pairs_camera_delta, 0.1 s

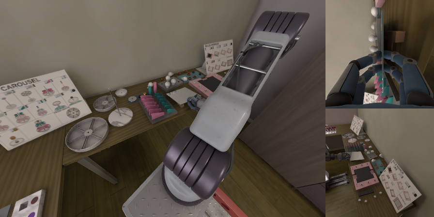R 200 -68 778, -48 -47 75, 10 81 57, 0, tips 18 0 143, 18 13 144, -18 13 143, -18 0 142. Base. Camera 571, 0 -70 -72

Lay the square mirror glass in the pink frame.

position x=-2 y=-10 z=-7 rotation rx=+1.0 ry=+0.0 rz=+0.0 thumb thumb_x=+0 thumb_y=+27 thumb_z=-22 index index_x=+0 index_y=-42 index_z=-31 middle middle_x=+0 middle_y=-41 middle_z=-29 ring ring_x=+0 ring_y=+38 ring_z=-35 | base forward=+0 left=+0 turn_left=+0.0
